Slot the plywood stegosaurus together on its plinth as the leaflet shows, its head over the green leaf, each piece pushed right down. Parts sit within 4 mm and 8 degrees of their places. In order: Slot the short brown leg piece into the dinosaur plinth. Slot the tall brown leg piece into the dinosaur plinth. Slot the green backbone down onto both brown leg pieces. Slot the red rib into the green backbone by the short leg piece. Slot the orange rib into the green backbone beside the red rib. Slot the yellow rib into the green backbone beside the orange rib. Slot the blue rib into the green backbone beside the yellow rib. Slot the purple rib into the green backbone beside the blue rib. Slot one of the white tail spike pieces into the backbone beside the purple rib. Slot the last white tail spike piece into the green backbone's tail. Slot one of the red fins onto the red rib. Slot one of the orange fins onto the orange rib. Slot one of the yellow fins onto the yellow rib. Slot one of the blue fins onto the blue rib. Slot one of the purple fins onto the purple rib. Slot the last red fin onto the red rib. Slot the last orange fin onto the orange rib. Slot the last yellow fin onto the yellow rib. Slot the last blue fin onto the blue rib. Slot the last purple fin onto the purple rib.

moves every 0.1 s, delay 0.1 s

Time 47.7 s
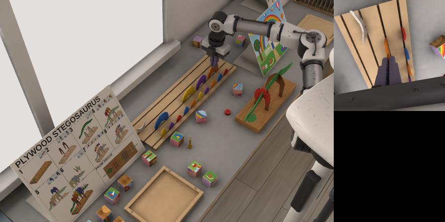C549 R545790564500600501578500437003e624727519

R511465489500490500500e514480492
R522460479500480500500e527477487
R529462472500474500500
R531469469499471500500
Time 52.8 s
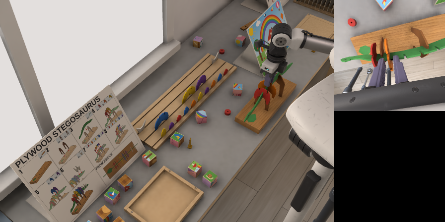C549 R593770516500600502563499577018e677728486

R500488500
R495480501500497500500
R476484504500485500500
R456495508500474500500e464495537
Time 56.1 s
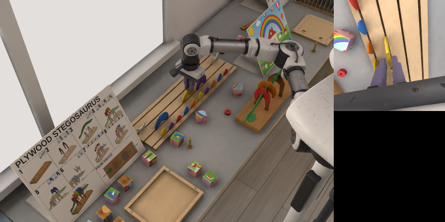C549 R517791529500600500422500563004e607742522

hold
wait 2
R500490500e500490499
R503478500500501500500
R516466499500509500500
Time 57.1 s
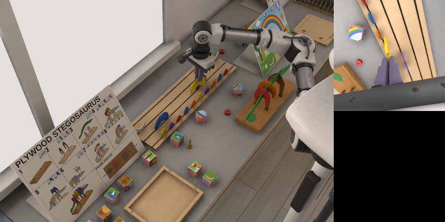C549 R531773528500600501442499582003e623730520

R555475501499530499500e552469479
R555475500499531499500e551475476
R555476500499531500500e549483474
R556477499500531500500e548486471
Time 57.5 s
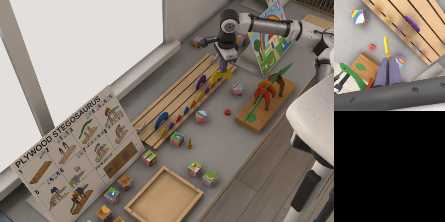C549 R555762528500600501483499599003e645720510

R556477498500531499500e546486468
R556479496500531499500e543487465
R555482494499531500500e542489461
R554493491499530500500e541495459
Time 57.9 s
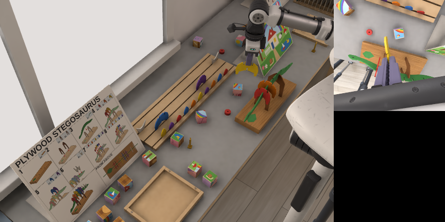C549 R581752526500600501534499594003e664715494

R550506489500528499500e538501460
R537518490500521499500e529507470
R522523493500512500500e518510482
R510516497500505500500
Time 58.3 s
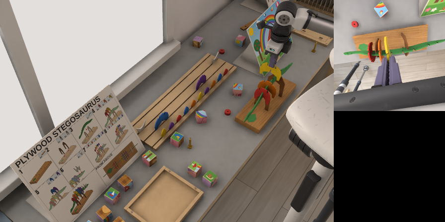C549 R597756522500600501560499580003e677717481

R503506499
hold
hold
hold
R500502501499500501500
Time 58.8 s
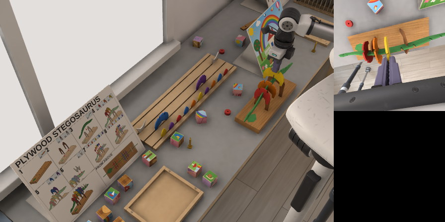C549 R598759522500600501562499578003e678718481

R499505501499501501500
R499506500
R499506500
R500506500
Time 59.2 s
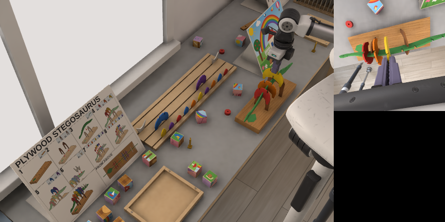C549 R598761522499600500563500578003e678719481

R500506500
R500505499
R500505500
R500506500
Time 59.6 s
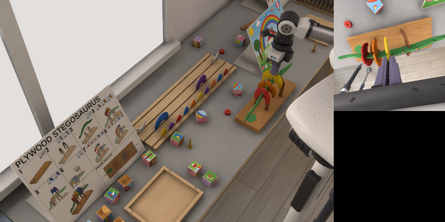C549 R598764522499600500563500578003e678720481

R500506500
R500506500
R500506500
R500506500
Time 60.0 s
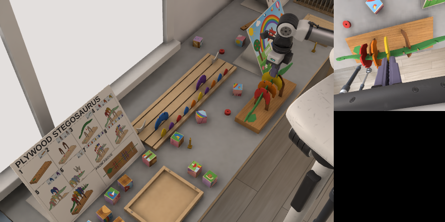C549 R598766522499600500563500578003e679722482

R500505500
R500505500
R500504500
hold
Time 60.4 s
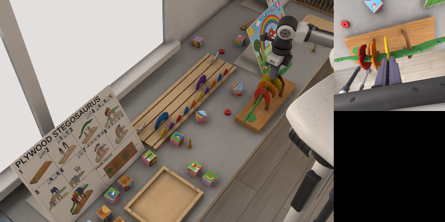C549 R598768522499600500563500578003e679723482

hold
R500500500
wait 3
R500500500500500500515
hold
hold
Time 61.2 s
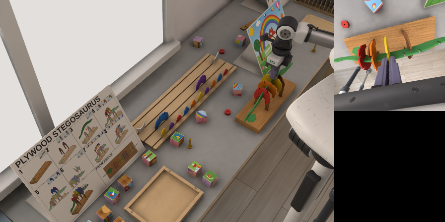C549 R598768522499600500563500578006e679723482

hold
R500497500
R500486500
R492480499500497500500
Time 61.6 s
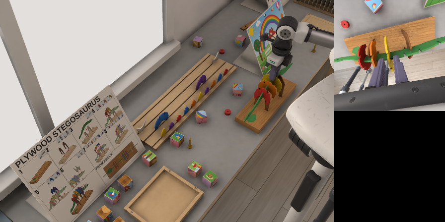C549 R598767522499600500563500578018e679722482

R470486493500488500500e481490520
R449496487500479500500e469492534
R440505484500475500500e459495541
R439509483500475500500e455498541
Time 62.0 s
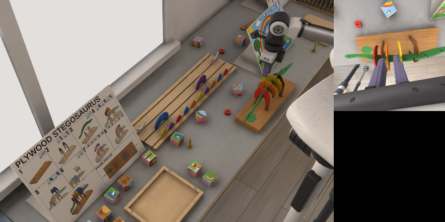C549 R583762518499600500545500589018e667718494

R440511483500475500500e451500539
R440512484500475500500e448501536
R440512485500475500500e444503533
R440513484500475501500e442504528
